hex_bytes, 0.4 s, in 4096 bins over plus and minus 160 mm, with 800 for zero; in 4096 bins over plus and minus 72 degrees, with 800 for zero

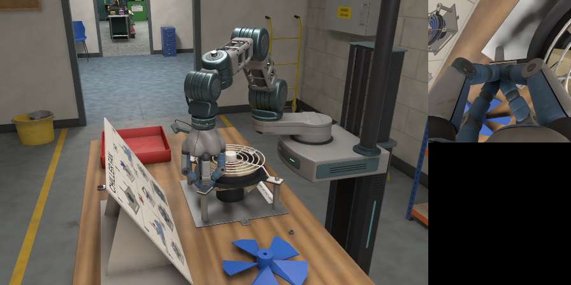R -30 478 878, -1 100 0, 99 1 13, 0, tips 0 -9 155, 9 0 155, 0 10 156, -10 0 156. Base. Camera 597, 0 38 92, 100 1 0

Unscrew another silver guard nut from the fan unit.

7FB7FA7FF7FD7FC460FFF800800800800800800800800800800800800800800800
